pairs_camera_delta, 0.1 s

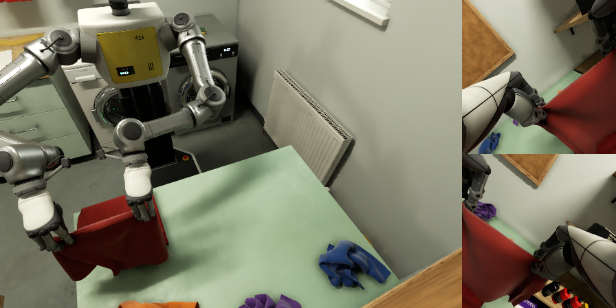R -433 226 660, 8 80 59, 47 49 -73, 3, tips 16 37 135, 26 56 136, 2 56 136, -11 52 132. L -251 174 718, 4 82 57, -32 -53 78, 2, tips 16 -37 135, 25 -55 136, 5 -56 136, -11 -52 132. Base. Camera 1748, 5 -66 -75

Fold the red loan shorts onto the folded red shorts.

R: position x=-5 y=+12 z=+20 rotation rx=-3.3 ry=+1.1 rz=-1.2 grip=-3 thumb thumb_x=+7 thumb_y=+46 thumb_z=-24 index index_x=-8 index_y=-27 index_z=-14 middle middle_x=+4 middle_y=-15 middle_z=-8 ring ring_x=+0 ring_y=+0 ring_z=+0 | L: position x=-3 y=+12 z=+21 rotation rx=-3.5 ry=+0.9 rz=-1.0 grip=-2 thumb thumb_x=+7 thumb_y=-45 thumb_z=-24 index index_x=-7 index_y=+26 index_z=-13 middle middle_x=+0 middle_y=+15 middle_z=-9 ring ring_x=+0 ring_y=+0 ring_z=-1 | base forward=+0 left=+0 turn_left=+0.0
